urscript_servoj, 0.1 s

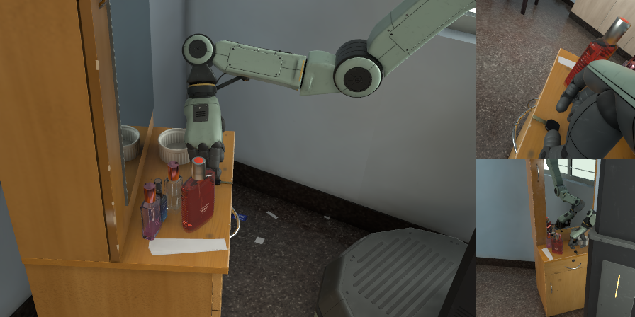R joints -37 30 65 38 -105 -84, 417 398 163, -14 -12 -98, -65 76 0, 18, tips 22 30 129, 23 82 130, 8 52 90, -13 49 80. Torso joints 482. Camera -312 1089 967, 55 -57 -61, -69 -72 5
servoj([-0.6386, 0.5231, 1.1375, 0.6601, -1.8378, -1.4581])
rq_move(215)
set_thumb([0.022, 0.030, 0.129])
set_index([0.023, 0.082, 0.130])
set_middle([0.008, 0.052, 0.090])
set_ring([-0.013, 0.049, 0.080])
set_torso([0.482])

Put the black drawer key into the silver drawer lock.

servoj([-0.6414, 0.5229, 1.1327, 0.6583, -1.8307, -1.4619])
set_thumb([0.021, 0.030, 0.129])
set_index([0.023, 0.082, 0.131])
set_middle([0.008, 0.053, 0.090])
